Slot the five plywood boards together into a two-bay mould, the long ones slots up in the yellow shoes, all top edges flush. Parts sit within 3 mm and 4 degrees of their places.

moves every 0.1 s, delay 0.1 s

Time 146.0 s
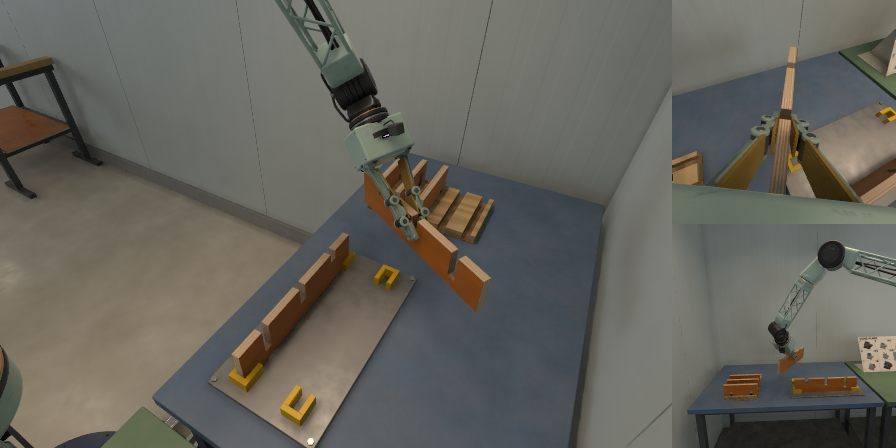C539 R541633418537571440411509456018e448481425

R479499478500531499500
R479499479499531499500
R479499478499530498500
R479498478499530498500
R477498475499530498500
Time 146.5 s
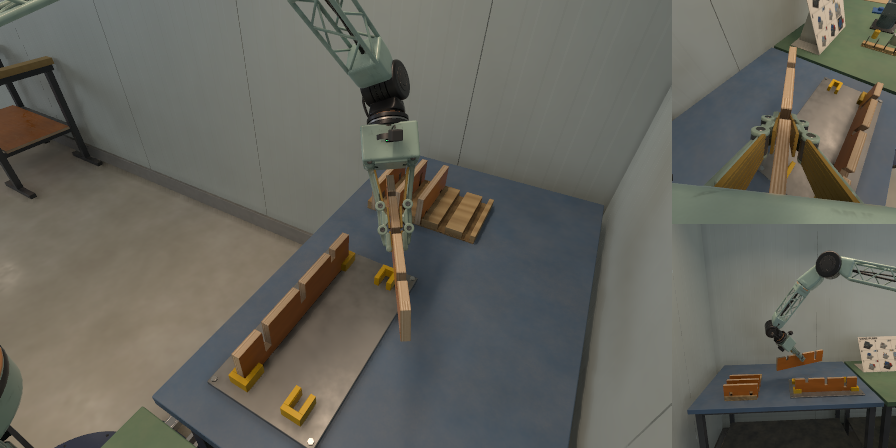C539 R529633407502571429401511508018e454491421

R472498471499530499500
R466499465499528499500
R461505461499520500500
R461513460499511500500
R470524469
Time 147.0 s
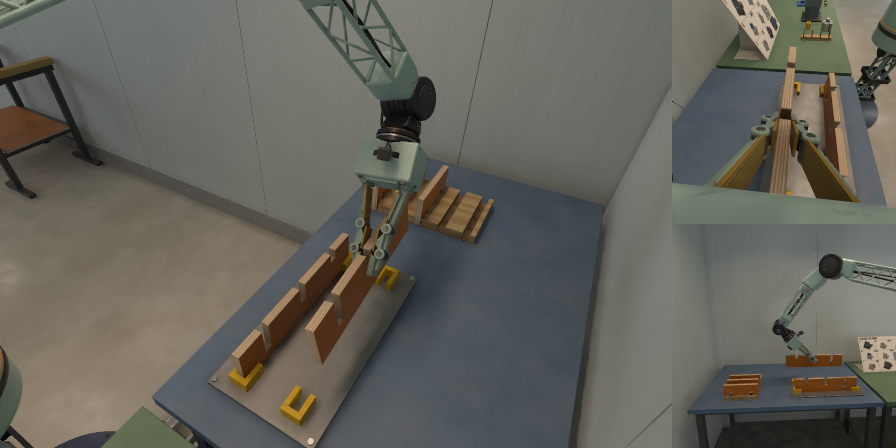C539 R512635390474571435414513549018e461490409

R482533481499502501500
R493535492
R499533497
R501521499
R501510500
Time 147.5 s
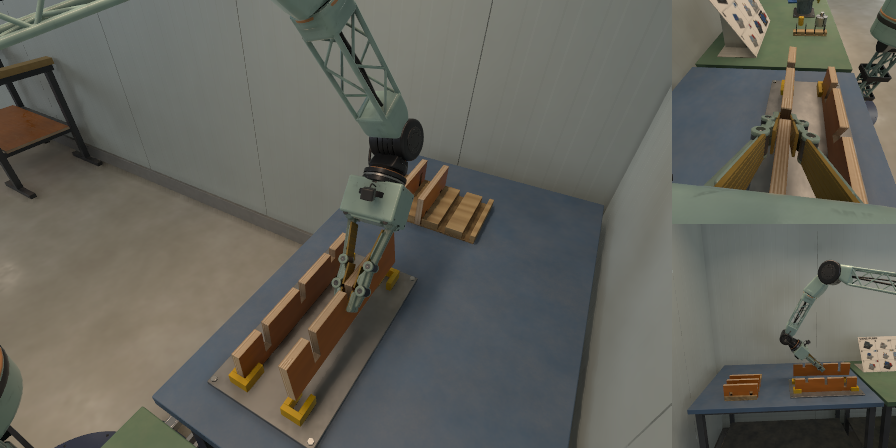C539 R505651383470569435415512552018e465497406

R500502500
hold
hold
hold
R502502500500500499500
R502506500
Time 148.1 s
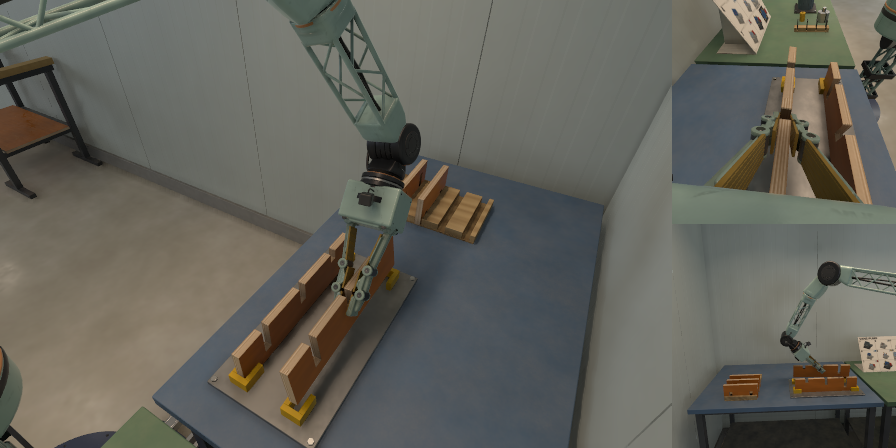C539 R505652383471570435415513551018e465498406

R501508500501500499500
R500508500
R499505500
R500502500
R498501497
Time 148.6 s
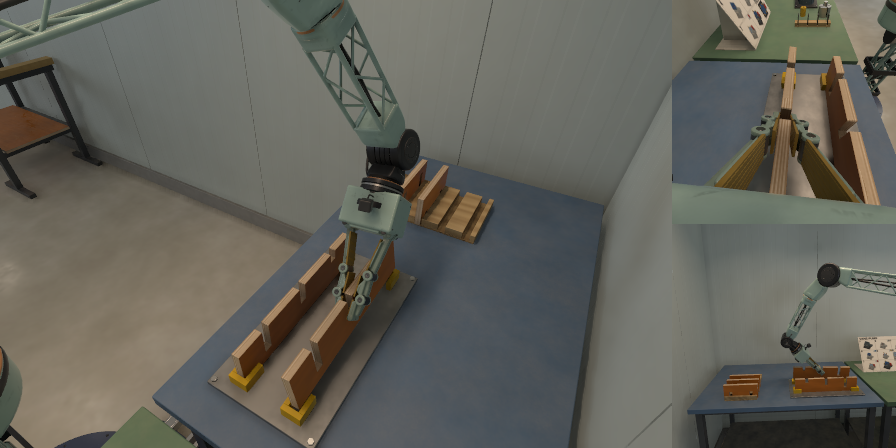C539 R505656383472571436415514551018e466500406

R497501495499500500500
R498504496498499501500
R499505499497499502500
R497506501497500502500
R495504502499500502500
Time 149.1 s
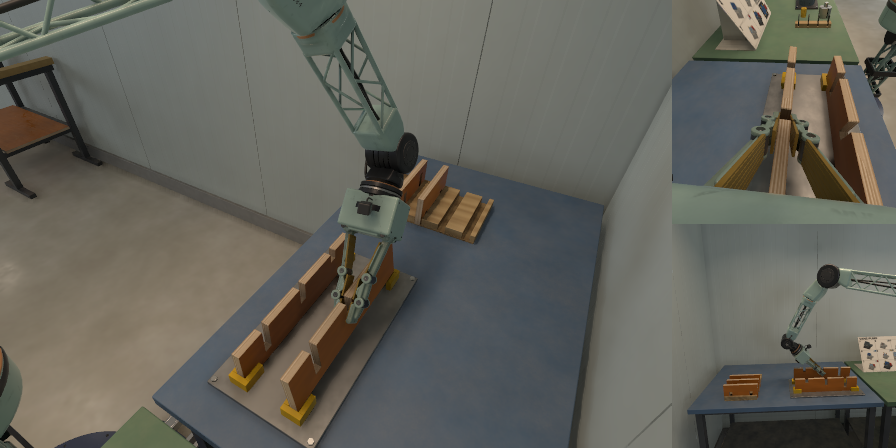C539 R505657382472570434415513551018e466503407

R498503501502500503500
R501504499504500507500
R504507498505500509500
R505508498505499509500
R503508498
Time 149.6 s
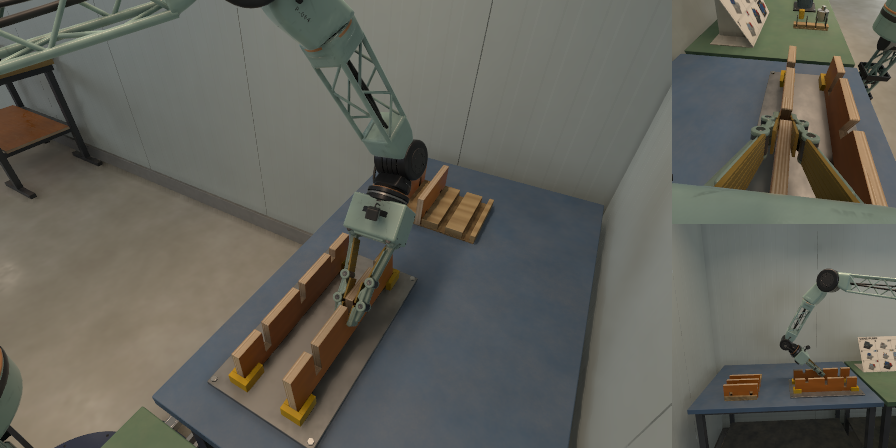C539 R505660382465569437415505552018e469508405

R501507499
R500506500
R501504500
hold
hold
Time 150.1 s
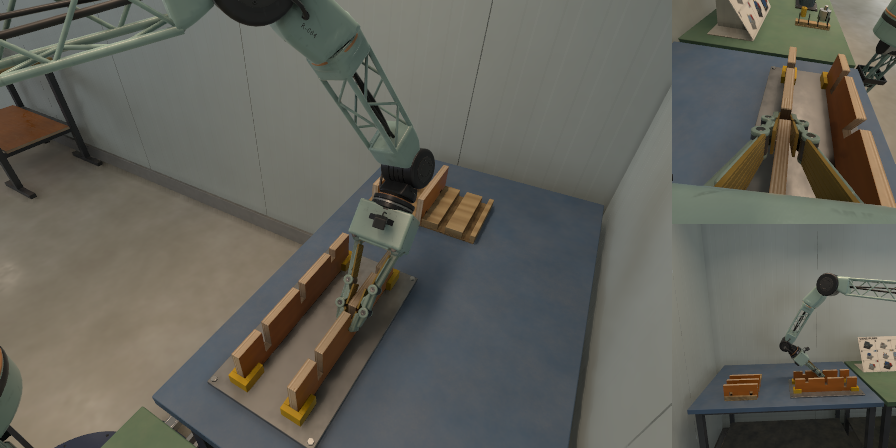C539 R506663382464569438414500551018e470512404

R500503500500500500524
hold
hold
hold
R500499500
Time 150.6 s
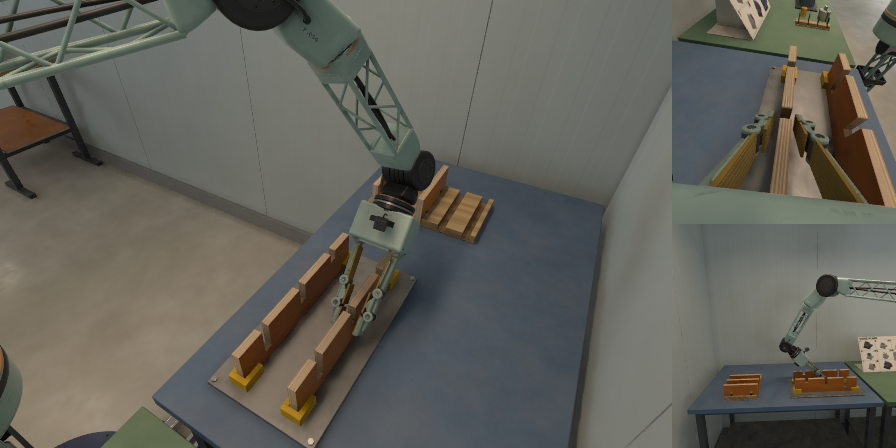C539 R506664382463569438414500551042e471513404

hold
R500495500
R500488500
R500474500
R500458500
